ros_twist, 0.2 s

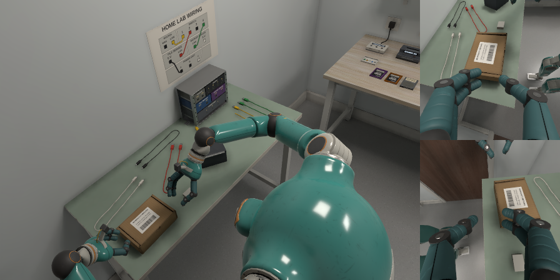R 451 -9 166, 13 69 -72, 98 -18 0, 42, tips 0 -30 146, 12 29 147, -12 29 146. L 528 212 148, 14 -69 -71, -99 -4 -16, 30, tips 0 24 145, 12 -23 147, -12 -23 147. Base. Camera -73 433 1077, 44 -56 -70, -84 -54 -9

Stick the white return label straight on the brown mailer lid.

finished: true
